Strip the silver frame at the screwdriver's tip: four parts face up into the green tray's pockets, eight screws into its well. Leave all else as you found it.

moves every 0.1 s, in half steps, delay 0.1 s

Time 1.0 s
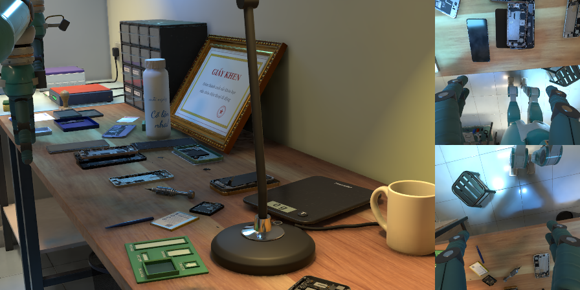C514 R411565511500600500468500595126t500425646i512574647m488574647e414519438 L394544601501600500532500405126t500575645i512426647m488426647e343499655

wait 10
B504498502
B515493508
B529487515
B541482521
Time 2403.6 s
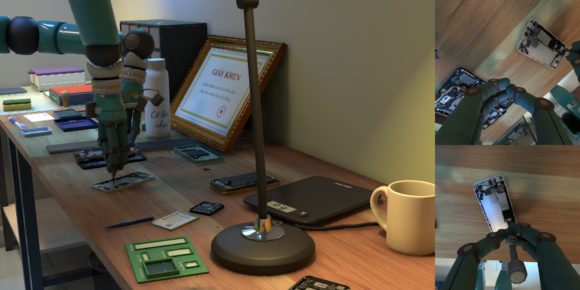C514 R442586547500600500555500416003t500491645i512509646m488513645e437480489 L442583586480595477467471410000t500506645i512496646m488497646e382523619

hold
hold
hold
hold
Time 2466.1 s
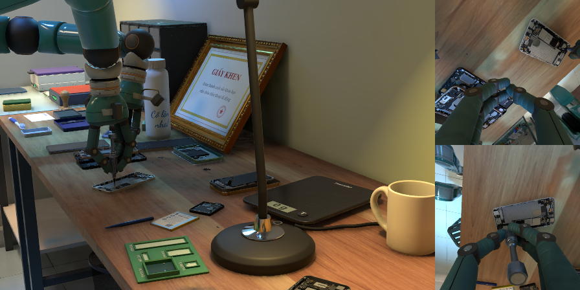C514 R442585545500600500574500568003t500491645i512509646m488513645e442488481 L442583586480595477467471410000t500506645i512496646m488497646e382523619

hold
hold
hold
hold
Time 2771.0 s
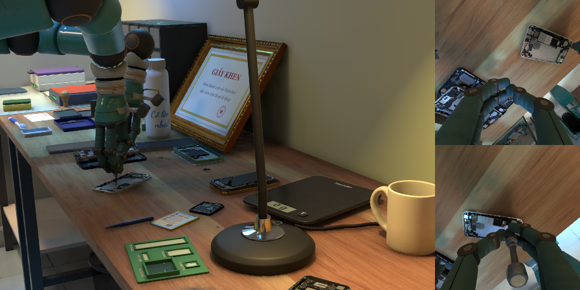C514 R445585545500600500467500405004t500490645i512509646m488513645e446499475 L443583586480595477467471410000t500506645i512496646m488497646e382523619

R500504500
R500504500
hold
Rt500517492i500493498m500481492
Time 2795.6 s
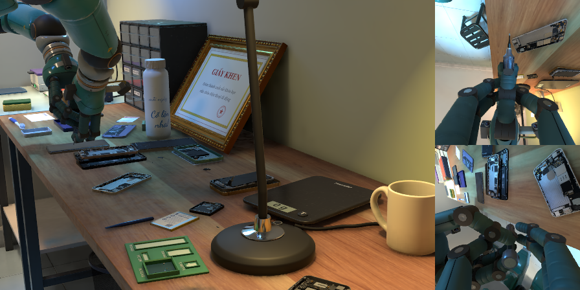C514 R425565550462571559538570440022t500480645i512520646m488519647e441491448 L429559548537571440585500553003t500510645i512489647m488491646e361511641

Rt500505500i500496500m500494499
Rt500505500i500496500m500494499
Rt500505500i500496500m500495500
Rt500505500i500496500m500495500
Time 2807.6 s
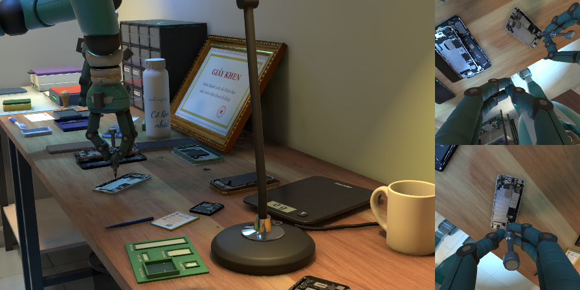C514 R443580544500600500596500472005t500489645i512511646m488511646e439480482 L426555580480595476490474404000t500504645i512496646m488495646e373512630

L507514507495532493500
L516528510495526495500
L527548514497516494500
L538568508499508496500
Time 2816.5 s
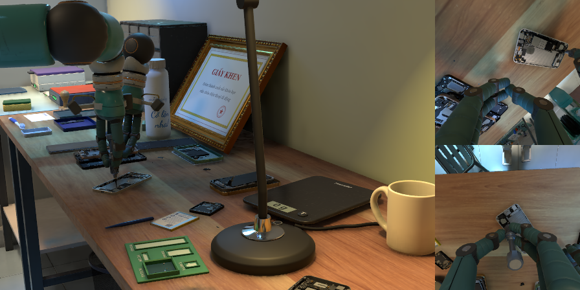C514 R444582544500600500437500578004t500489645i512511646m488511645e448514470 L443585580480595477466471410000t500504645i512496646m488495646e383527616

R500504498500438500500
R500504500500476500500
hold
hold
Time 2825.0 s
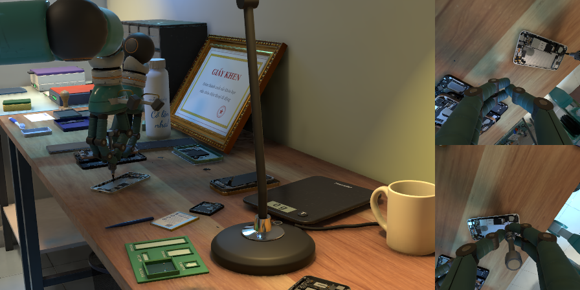C514 R443580544500600500428500430004t500489645i512511646m488511646e448512470 L443585581480595477466471410000t500504645i512496646m488495646e383527616

R500500498500602500500e500496500
R500500498500602500500
R500500500500604500500
R500500500500604500500
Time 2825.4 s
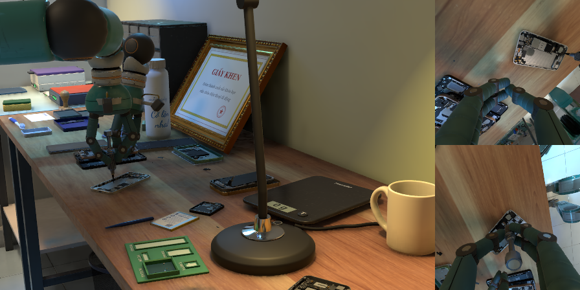C514 R443580544500600500401500489004t500489645i512511646m488511646e448512470 L443585580480595477466471410000t500504645i512496646m488495646e383527616

R500500500500602500500e500494498
R498500498500602500500
R498500498500602500500
R498502500500602500500
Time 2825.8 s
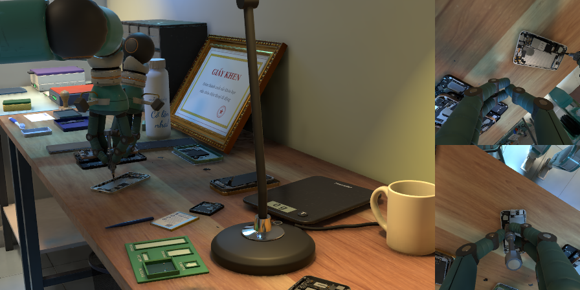C514 R443580544500600500420500560004t500489645i512511646m488511646e448511470 L443585580480595477466471410000t500504645i512496646m488495646e383526616

R498500500500602500500e500498500
R500500500500602500500
R500498500500604500500
R498500502500596500500e500498500
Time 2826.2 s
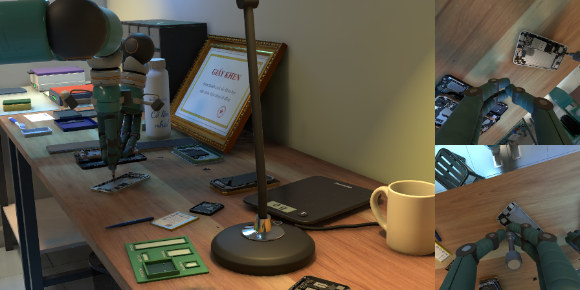C514 R443580544500600500483500599004t500489645i512511646m488511646e448512470 L443585580480595477466471410000t500504645i512496646m488495646e383527616

R498500502500560500500
R500500500500522500500
hold
hold
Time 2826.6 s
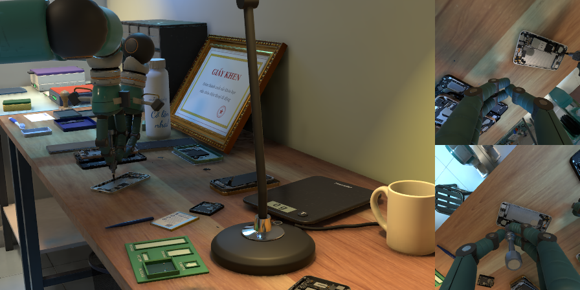C514 R443580544500600500519500598004t500489645i512511646m488511646e448511470 L443585580480595477466471410000t500504645i512496646m488495646e383527616

R500500500500544500500
R498500502500586500500e500498500
R498500502500604500500
R500498502500606500500
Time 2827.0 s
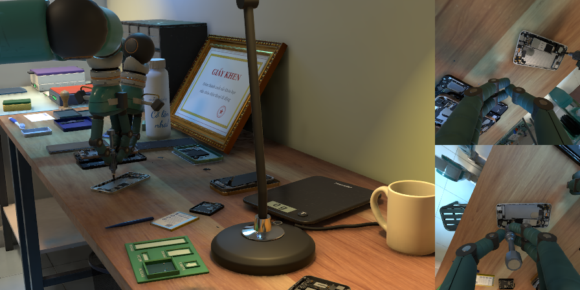C514 R442580544500600500564501577004t500489645i512511646m488511646e448511471 L443585580480595477466471410000t500504645i512496646m488495646e383527616

R500500502500606500500e500494500
R500500502500606500500
R500500500500606498500
R500500500500606498500
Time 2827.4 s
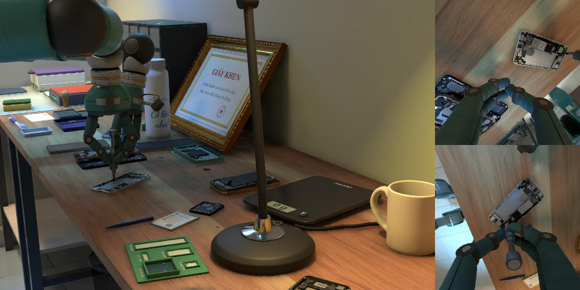C514 R443580545500600500600500509004t500489645i512511646m488511646e448511471 L443585580480595477466471410000t500504645i512496646m488495646e383527616

R500500502500604500500e500496498
R502498502500604500500
R502498502500606500500
R500502500500600500500
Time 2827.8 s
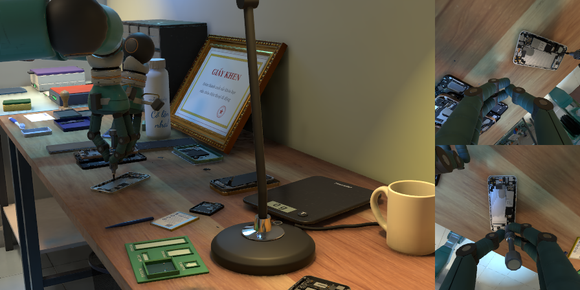C514 R443580545500600499583500445004t500489645i512511646m488511646e448510471 L443585580480595477466471410000t500504645i512496646m488495646e383526616

R500504500500564500500
R498508500
R500510500
R500510500e500496500
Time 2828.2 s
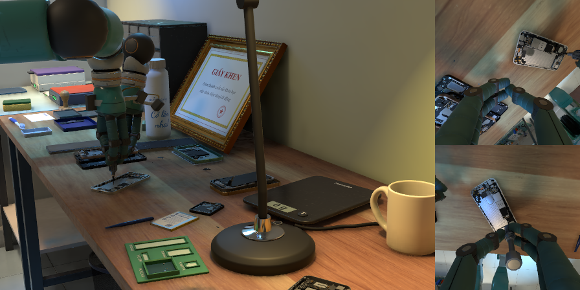C514 R443581545499600500557500418004t500489645i512511646m488511646e448511471 L443585580480595477466471410000t500504645i512496646m488495646e383527616

R500506500
R500504500
R500504500
hold
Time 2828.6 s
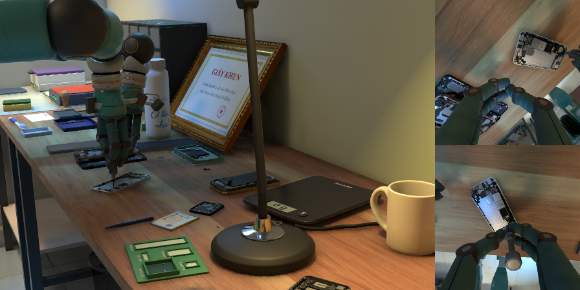C514 R443582545499600500557500418004t500489645i512511646m488511646e448511472 L443585580480595477466471410000t500504645i512496646m488495646e383527616

R500504500
hold
hold
hold
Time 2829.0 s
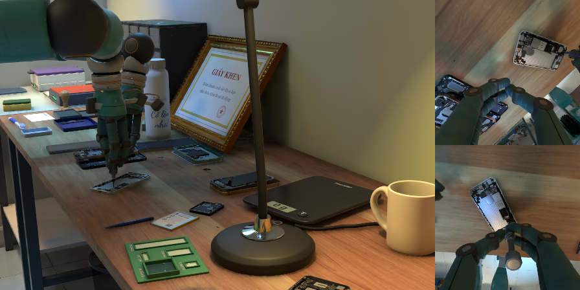C514 R443582545499600500557500418004t500489645i512511646m488511646e448511472 L443585580480595477466471410000t500504645i512496646m488495646e383527616

R500500498
R500496500
R500496500
R500496502
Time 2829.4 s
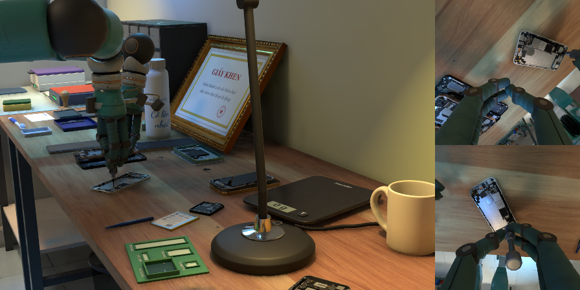C514 R443582545499600499557500418004t500489645i512511646m488511646e448511472 L443585580480595477466471410000t500504645i512496646m488495646e383527616

R500500500
R500502500
R500504500
R500504500
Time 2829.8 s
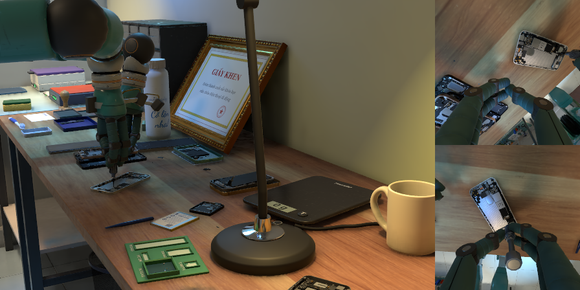C514 R443582545499600500557500418004t500489645i512511646m488511646e448511472 L443585580480595477466471410000t500504645i512496646m488495646e383527616

R500504500
R500504500
hold
hold
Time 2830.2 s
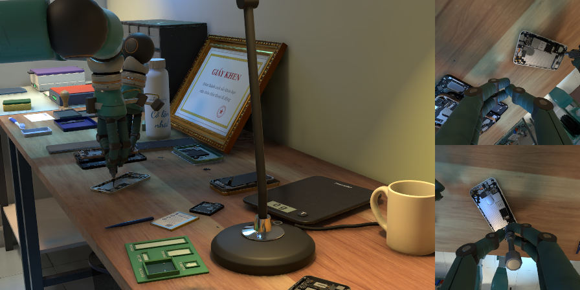C514 R443582545499600500557500418004t500489645i512511646m488511646e448511472 L443585580480595477466471410000t500504645i512496646m488495646e383527616

hold
R500500500
R500496500
hold
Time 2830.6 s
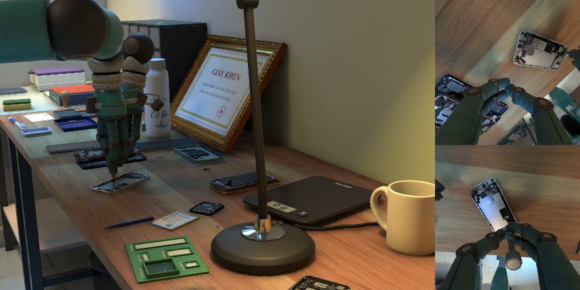C514 R443582545499600499557500418004t500489645i512511646m488511646e448511472 L443585580480595477466471410000t500504645i512496646m488495646e383527616

hold
R500500500
R500502500
R500504500
R500504500
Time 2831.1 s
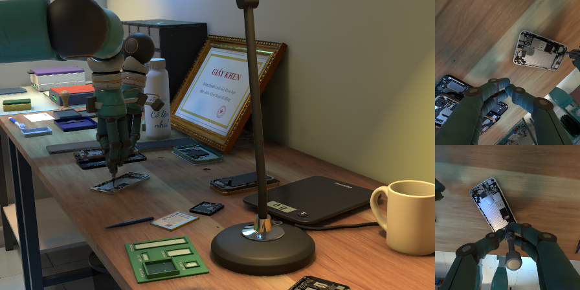C514 R443582545499600500557500418004t500489645i512511646m488511646e448511472 L443585580480595477466471410000t500504645i512496646m488495646e383527616

R500504500
R500506500
hold
hold
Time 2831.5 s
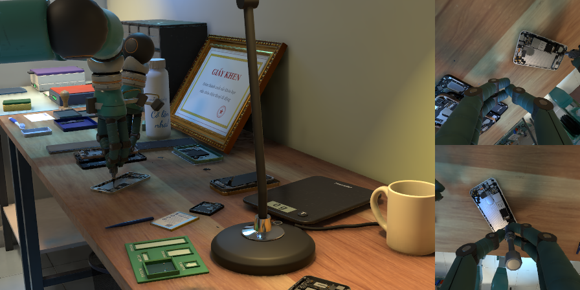C514 R443582545500600500557500418004t500489645i512510646m488511646e448511472 L443585580480595477466471410000t500504645i512496646m488495646e383527616

hold
R500500500
R500496500
R500496500
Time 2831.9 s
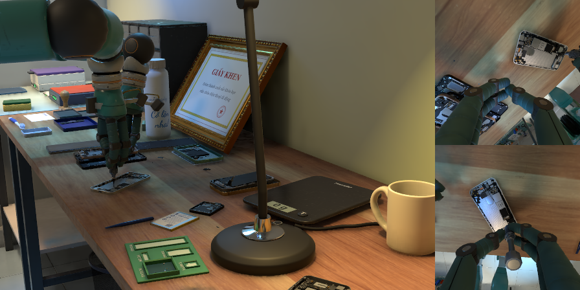C514 R443582545499600499557500418004t500489645i512511646m488511646e448511472 L443585580480595477466471410000t500504645i512496646m488495646e383527616

R502496500
R502500500
R500502500
R500504500
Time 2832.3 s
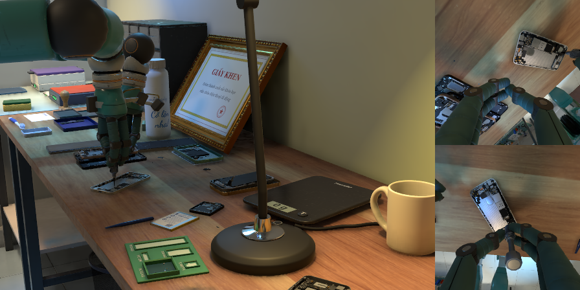C514 R443582545499600500557500418004t500489645i512511646m488511646e448511472 L443585580480595477466471410000t500504645i512496646m488495646e383527616

R500504500
R500504500
hold
R500504500
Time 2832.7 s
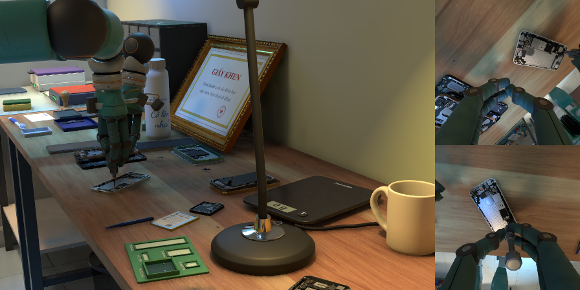C514 R443582545499600500557500418004t500489645i512511646m488511646e448511472 L443585580480595477466471410000t500504645i512496646m488495646e383527616

hold
hold
hold
hold
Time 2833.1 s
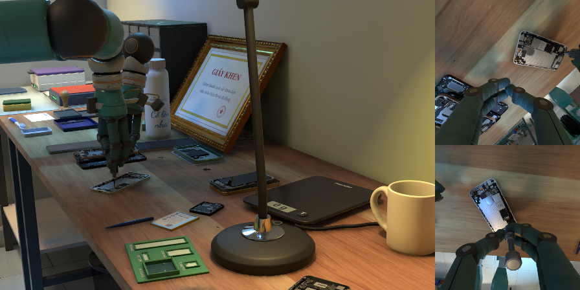C514 R443582545499600500557500418004t500489645i512511646m488511646e448512472 L443585580480595477466471410000t500504645i512496646m488495646e383527616

hold
hold
hold
R498504498500470500500
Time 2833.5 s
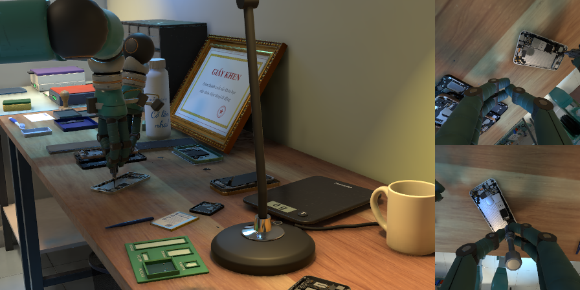C514 R443582545499600500557500418004t500489645i512511646m488511646e448512472 L443585580480595477466471410000t500504645i512496646m488495646e383527616

R498504498500440500500
R498504498500416500500
R498506498500402500500e500498500
R498506498500396500500
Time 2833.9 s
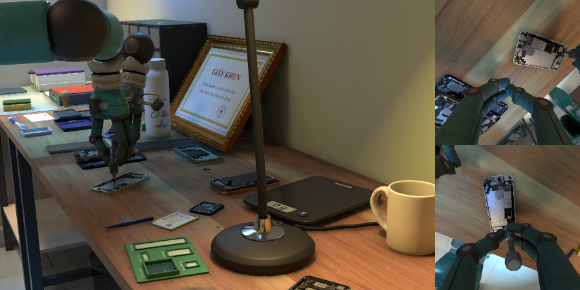C514 R443582545500600500588500452004t500489645i512511646m488511646e448512471 L443585580480595477466471410000t500504645i512496646m488495646e383527616

R500504498500396500500
R500504498498396500500
R500506498498396500500e500500500
R500506498500394500500
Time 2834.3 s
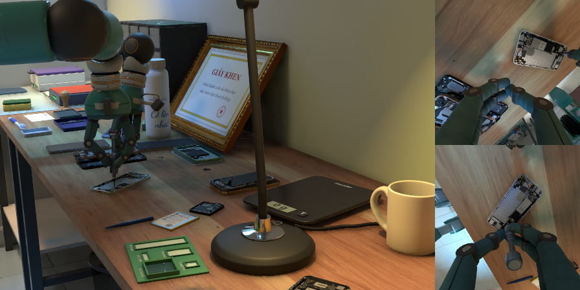C514 R442582545500600500594500535004t500489645i512510646m488511646e448512472 L443585580480595477466471410000t500504645i512496646m488495646e383527616

R499504496500402500500
R499504496500438500500
R500504498498476500500
hold
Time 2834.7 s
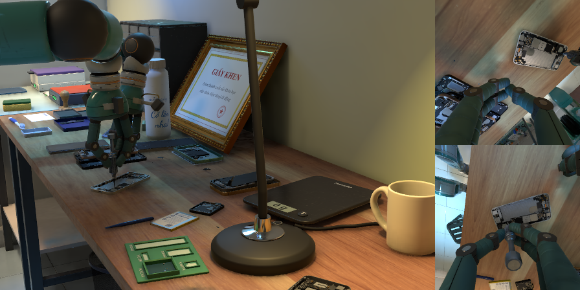C514 R442582544500600500568500573004t500489645i512510646m488511646e448512471 L443585580480595477466471410000t500504645i512496646m488495646e383527616

hold
hold
R500500498
R500496498
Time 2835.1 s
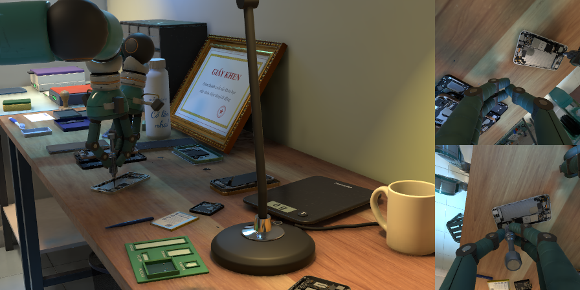C514 R442582545500600500568500573004t500489645i512510646m488511646e448512471 L443585580480595477466471410000t500504645i512496646m488495646e383527616

hold
hold
R500500500
R500502500
R500504500
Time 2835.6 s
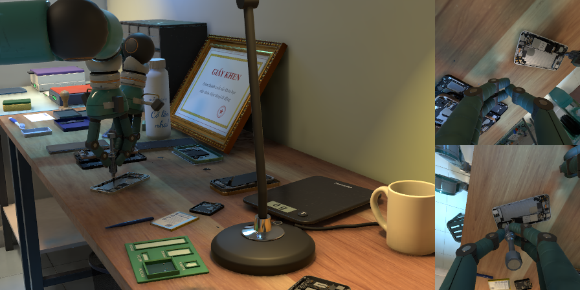C514 R442582544500600499568500573004t500489645i512511646m488511646e448512471 L443585580480595477466471410000t500504645i512496646m488495646e383527616

R500504500
R500504500
R500506500
hold
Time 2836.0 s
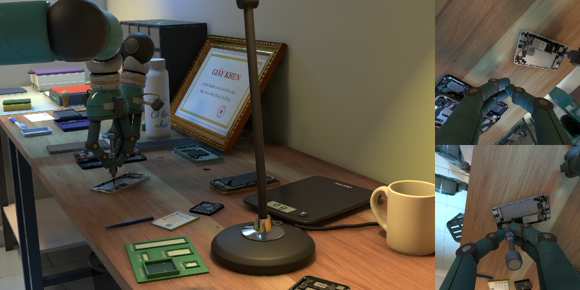C514 R442582544500600499568500573004t500489645i512510646m488511646e448512471 L443585580480595477466471410000t500504645i512496646m488495646e383527616

hold
hold
R500500498
R500496498
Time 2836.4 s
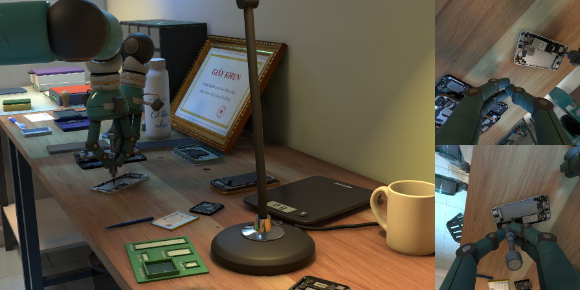C514 R442582544500600499568500573004t500489645i512510646m488511646e448512471 L443585580480595477466471410000t500504645i512496646m488495646e383527616

R500496500
R500496500
R500500500
R500502500
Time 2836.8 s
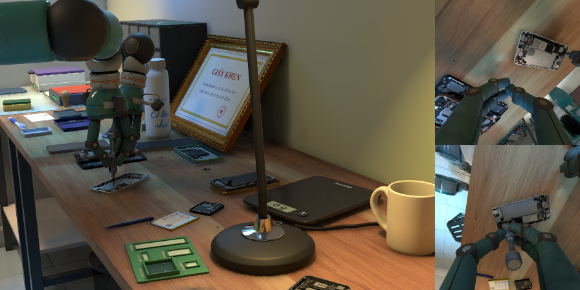C514 R442582544500600499568501573004t500489645i512511646m488511646e448512471 L443585580480595477466471410000t500504645i512496646m488495646e383527616

R500504500
R500504500
R500504500
R500504500
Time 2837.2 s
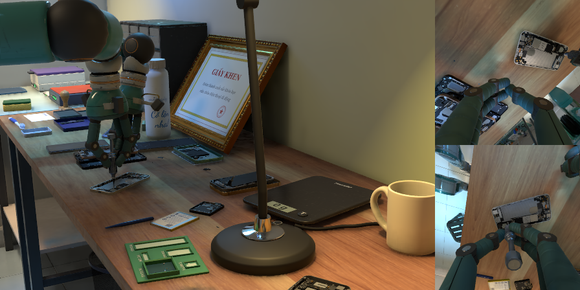C514 R442582544500600499568500573004t500489645i512510646m488511646e448512471 L443585580480595477466471410000t500504645i512496646m488495646e383527616

Rt500519491i500483492m500482491
hold
hold
hold
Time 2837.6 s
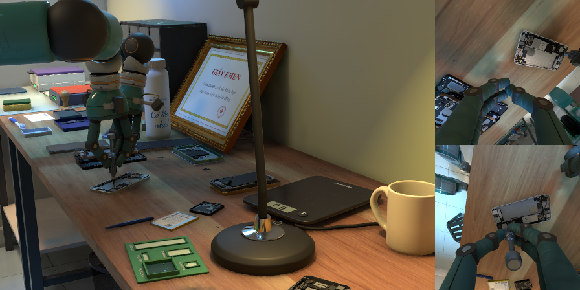C514 R442582544500600499568500573004t500489645i512510646m488511645e448512471 L443585580480595477466471410000t500504645i512496646m488495646e383527616

R500500498
R500496498
R500496500
hold
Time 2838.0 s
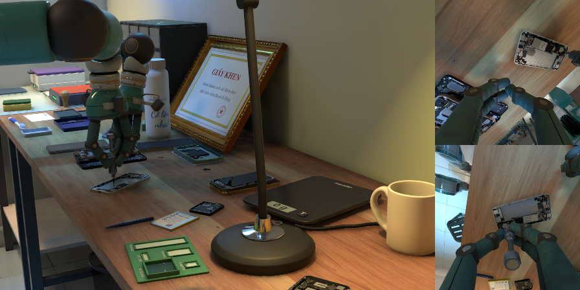C514 R442582544500600499568501573005t500489645i512510646m488511645e448512471 L443585580480595477466471410000t500504645i512496646m488495646e383527616

R500500500
R500502500
R500504500
R500504500
R500504500
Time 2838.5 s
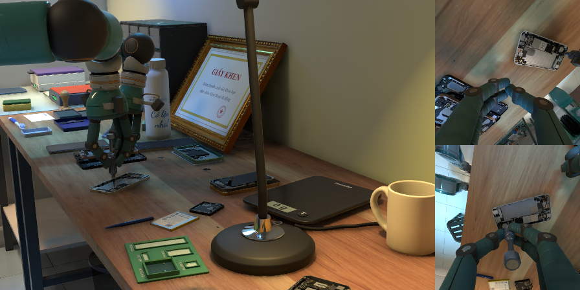C514 R442582544500600499568500573005t500489645i512510646m488511645e448512471 L443585580480595477466471410000t500504645i512496646m488495646e383527616

R500506500
Re500496500
hold
hold
